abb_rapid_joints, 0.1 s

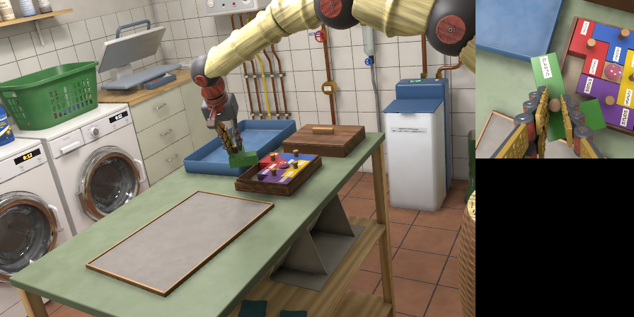R joints -8 48 15 51 -28 59 81, 867 6 154, 21 -38 -90, -87 -49 0, 16. Torso joints 242. Camera -151 946 629, 69 -64 -35, -72 -68 -17
MoveAbsJ [-8.0,47.6,15.3,50.9,-27.8,59.1,81.4], vmax, fine, tool0;
g_MoveTo 16.2;
Set_torso [242.1];

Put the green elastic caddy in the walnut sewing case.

MoveAbsJ [-8.0,52.1,12.9,45.9,-28.0,66.3,89.2], vmax, fine, tool0;
g_MoveTo 0.0;
